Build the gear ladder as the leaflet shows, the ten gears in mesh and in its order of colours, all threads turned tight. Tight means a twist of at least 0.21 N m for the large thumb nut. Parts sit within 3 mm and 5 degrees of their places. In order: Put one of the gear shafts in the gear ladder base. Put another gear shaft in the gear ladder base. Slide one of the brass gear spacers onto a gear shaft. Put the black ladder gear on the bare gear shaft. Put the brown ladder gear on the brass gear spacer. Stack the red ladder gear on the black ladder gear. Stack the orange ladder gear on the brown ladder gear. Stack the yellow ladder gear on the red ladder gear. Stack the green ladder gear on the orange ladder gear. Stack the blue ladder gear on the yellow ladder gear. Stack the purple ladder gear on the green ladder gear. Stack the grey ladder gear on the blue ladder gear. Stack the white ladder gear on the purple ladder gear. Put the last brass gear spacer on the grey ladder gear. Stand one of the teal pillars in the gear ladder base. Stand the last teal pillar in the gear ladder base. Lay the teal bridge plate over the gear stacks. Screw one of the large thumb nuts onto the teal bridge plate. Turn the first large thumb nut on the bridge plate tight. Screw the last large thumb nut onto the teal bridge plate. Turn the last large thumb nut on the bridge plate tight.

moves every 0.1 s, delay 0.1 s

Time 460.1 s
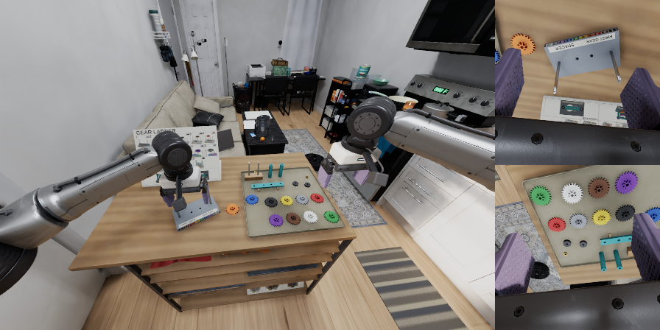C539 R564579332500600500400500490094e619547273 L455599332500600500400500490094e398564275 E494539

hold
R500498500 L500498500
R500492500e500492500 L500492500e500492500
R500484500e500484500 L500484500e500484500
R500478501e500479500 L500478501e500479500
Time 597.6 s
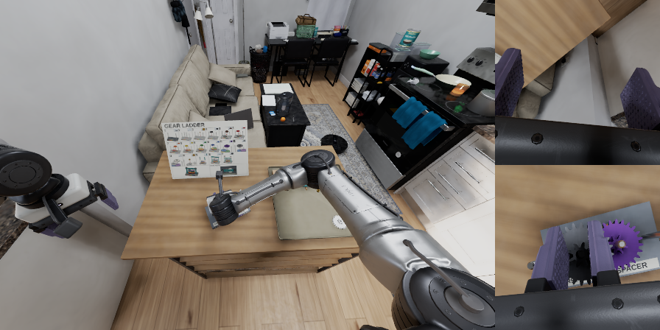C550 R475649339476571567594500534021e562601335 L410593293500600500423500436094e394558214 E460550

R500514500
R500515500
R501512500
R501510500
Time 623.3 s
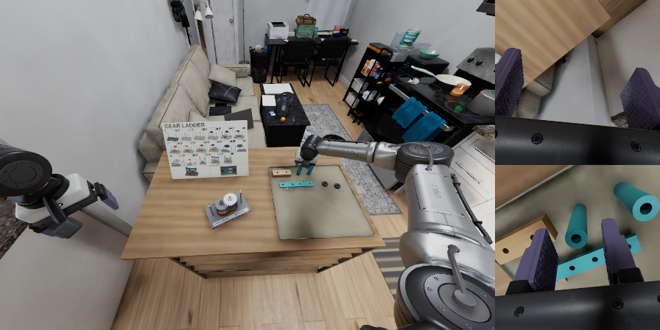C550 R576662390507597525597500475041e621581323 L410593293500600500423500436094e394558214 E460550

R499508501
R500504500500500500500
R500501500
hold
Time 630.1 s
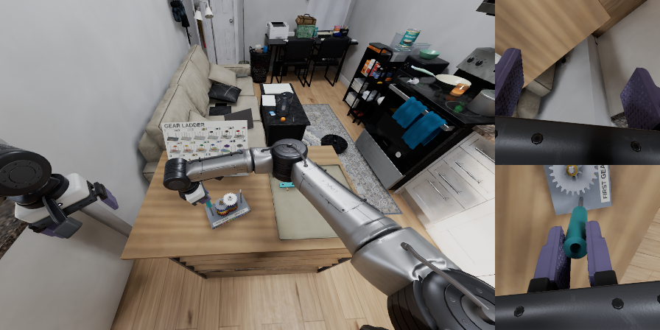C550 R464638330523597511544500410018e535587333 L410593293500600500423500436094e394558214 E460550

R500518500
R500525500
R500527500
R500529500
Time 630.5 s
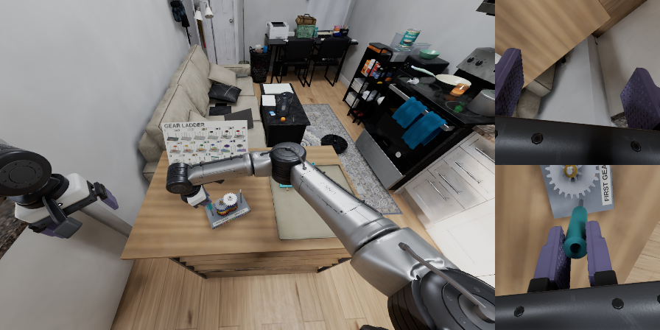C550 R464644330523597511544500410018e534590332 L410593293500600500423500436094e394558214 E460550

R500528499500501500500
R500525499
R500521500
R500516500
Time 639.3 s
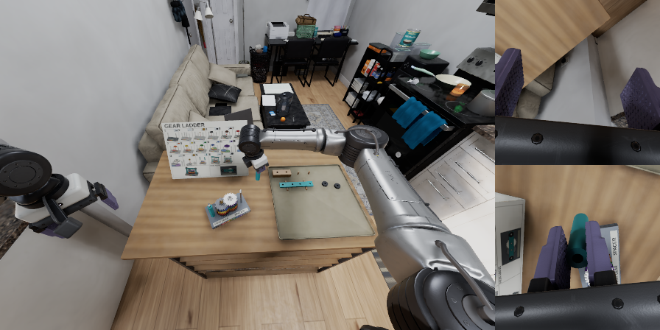C550 R517631360523597512544500410018e584579339 L410593293500600500423500436094e394558214 E460550

R459501482
R472505487
R484506492
R494505497
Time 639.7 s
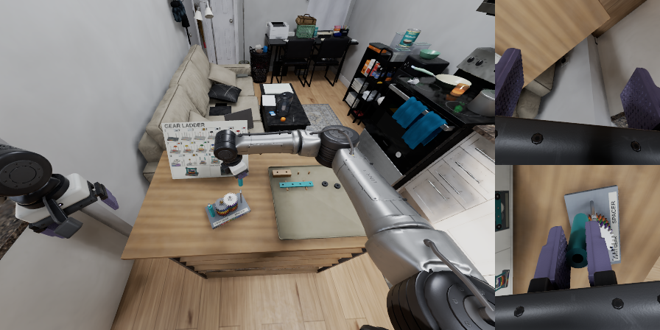C550 R498630351523597512544500410018e568581340 L410593293500600500423500436094e394558214 E460550

hold
hold
hold
R503501495
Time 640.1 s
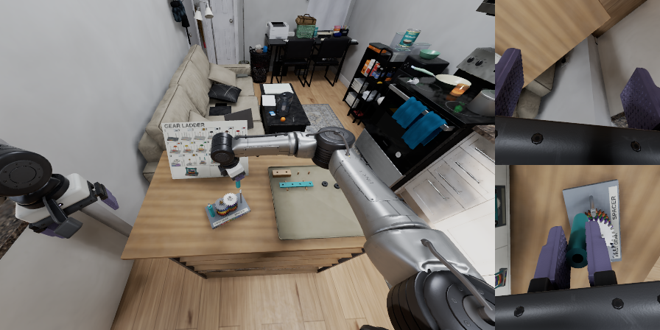C550 R496631350523597511544500410018e567582340 L410593293500600500423500436094e394558214 E460550

R506502490
R506505491
R504507495500500499500
R502508498
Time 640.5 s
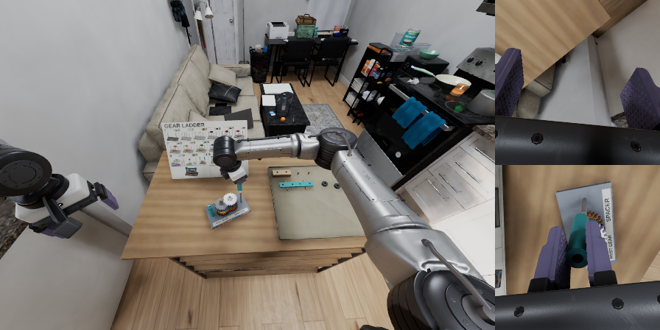C550 R498633347523597512544500410018e569583340 L410593293500600500423500436094e394558214 E460550

R500508499
R501510499
R501512499
R501513499
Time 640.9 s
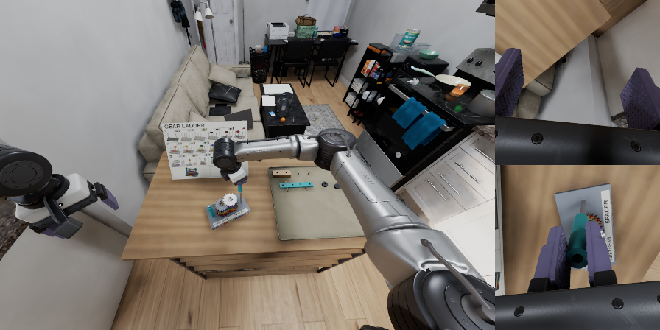C550 R498634347524596511544500410018e568583339 L410593293500600500423500436094e394558213 E460550

hold
hold
hold
R502507498
R502502498
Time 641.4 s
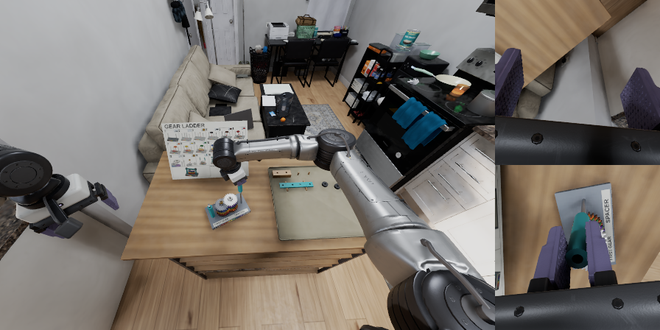C550 R498634347524596511544500410018e568583339 L410593293500600500423500436094e394558213 E460550

R500497498
R497493499
R492493501
R490498501
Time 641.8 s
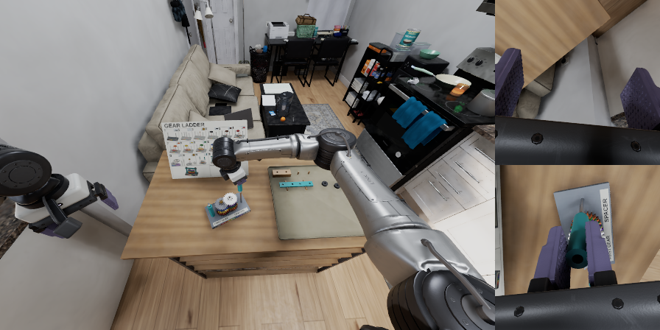C550 R497632347524596512544500410018e568583340 L410593293500600500423500436094e394558214 E460550

R493500499
R497500499500500501500
hold
hold
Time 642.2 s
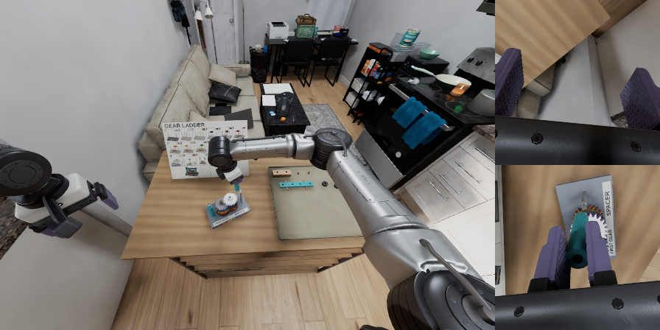C550 R494631347523597512544500410018e565583340 L410593293500600500423500436094e394558214 E460550

R506501500
R511503501
R511505501
R506507500
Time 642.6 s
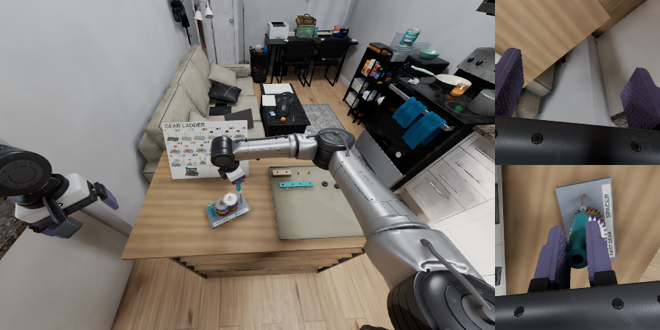C550 R497632347523597512544500410018e568583340 L410593293500600500423500436094e394558214 E460550

R502508500
R501508500e501500500
R500507500
R500505501
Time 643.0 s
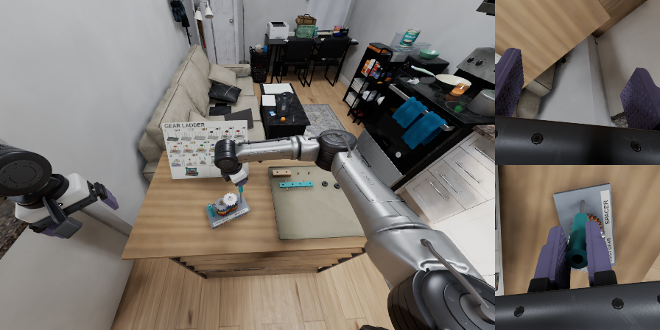C550 R498635347523597511544500410018e569584340 L410593293500600500423500436094e394558214 E460550

hold
R500501500
hold
hold
R500501500
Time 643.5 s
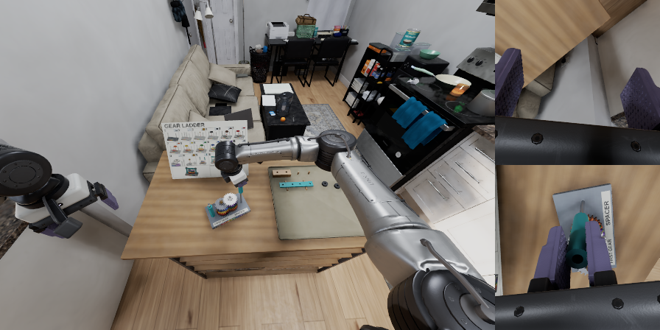C550 R498637347523597511544500410018e569584339 L410593293500600500423500436094e394558214 E460550

R500502500
R500503500500500501500
R500504500
R500504500
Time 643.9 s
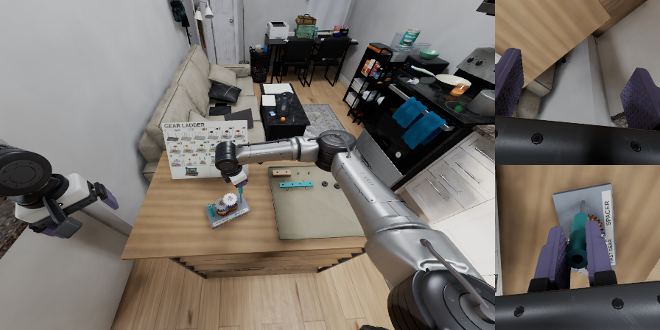C550 R498637347522597511544501410018e569585339 L410593293500600500423500436094e394558214 E460550

R500500500
hold
hold
hold
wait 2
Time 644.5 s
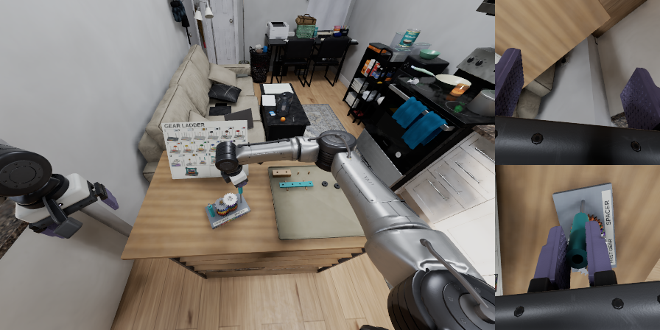C550 R498637347522597511544501410018e569585339 L410593293500600500423500436094e394558214 E460550

R500499500
hold
R500499499
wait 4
R500501500
R500502500
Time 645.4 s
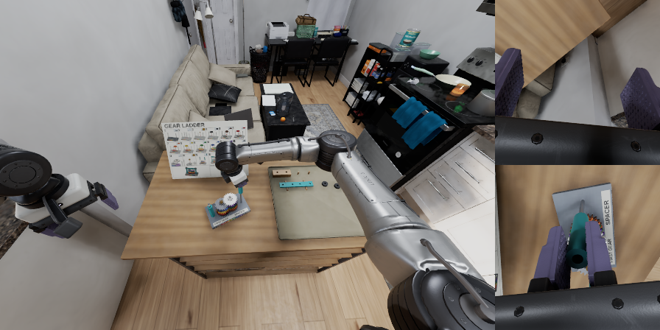C550 R498637347522597511544501410018e569584339 L410593293500600500423500436094e394558214 E460550

R500504500
R500504500
hold
hold
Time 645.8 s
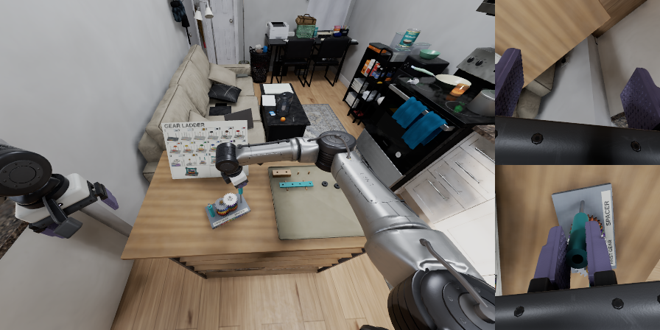C550 R498638347522597511544501410018e569585339 L410593293500600500423500436094e394558214 E460550

hold
R500509500
R500518500
R500525500
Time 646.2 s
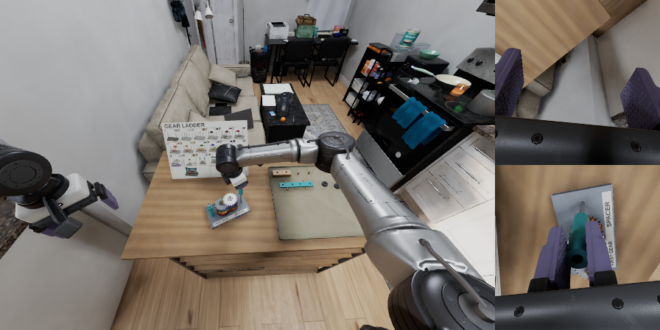C550 R498641347522597511544500410018e569586339 L410593293500600500423500436094e394558214 E460550

R500527500
R500529500
R500528500
R500525499
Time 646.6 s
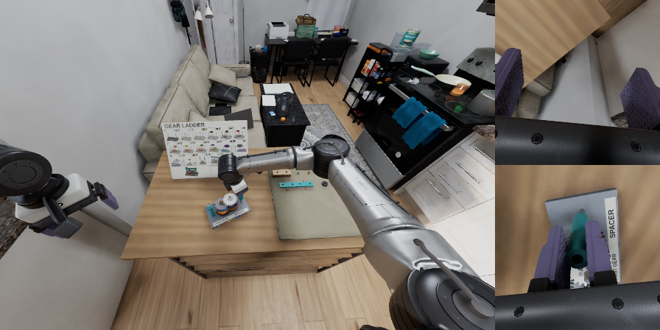C550 R498653347522597511544500410018e568591338 L410593293500600500423500436094e394558214 E460550

R500521500
R500515500
R500510500499500499500
hold
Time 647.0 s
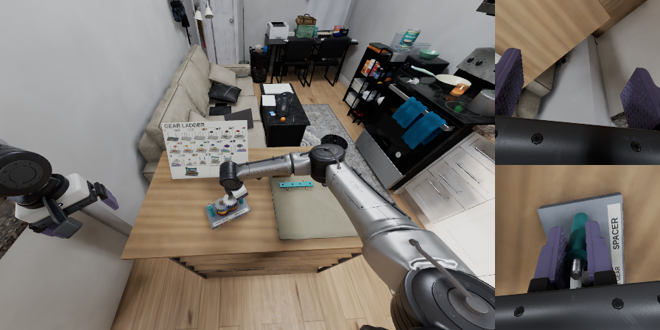C550 R498661347522597511544500410018e567596337 L410593293500600500423500436094e394558214 E460550

R500502500500500500500
hold
hold
R500500500
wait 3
R500500500500500500510
hold
